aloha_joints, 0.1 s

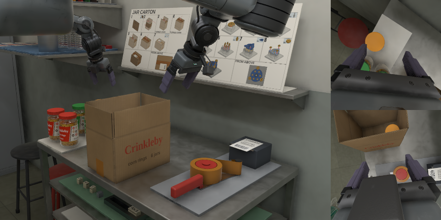R joints 62 51 -68 110 -68 0 58, 455 -128 330, 5 53 -85, 100 -10 0, 94. L joints 72 54 -87 74 -54 -21 -60, 630 441 251, 40 12 -91, 29 -96 0, 90. Torso joints 662. Base. Camera -354 -757 525, 74 62 -26, 64 -77 1
[1.249, 0.936, -1.512, 1.284, -0.947, -0.360, -1.045, 0.96, 1.085, 0.897, -1.187, 1.923, -1.181, 0.007, 1.010, 1.00, 0.662, 0.000, 0.000, 0.000]

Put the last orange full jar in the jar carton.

[1.226, 0.882, -1.513, 1.093, -0.908, -0.329, -1.047, 0.96, 1.085, 0.897, -1.187, 1.922, -1.182, 0.008, 1.009, 1.00, 0.662, 0.000, 0.000, 0.000]
